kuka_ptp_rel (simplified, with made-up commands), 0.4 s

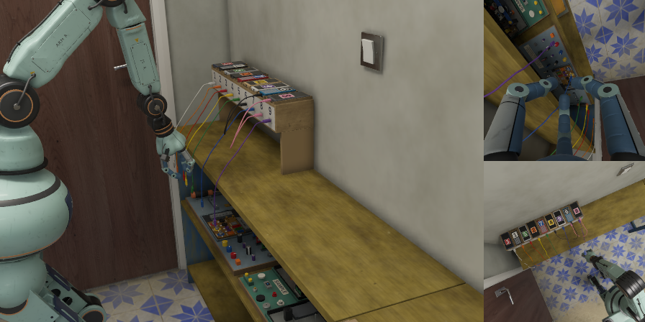R joints -10 35 128 7 -10 -118, 427 82 801, 32 6 -94, -49 86 -11, 24, tips 0 -20 147, 17 10 147, -17 10 147. Torso joints 277. Base. Camera -29 -1444 1460, 37 85 -37, 91 -41 -5

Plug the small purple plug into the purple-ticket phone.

PTP_REL {A1 -1.33, A2 8.49, A3 -1.99, A4 8.03, A5 -12.86, A6 -3.46}
GRIP(24.0)
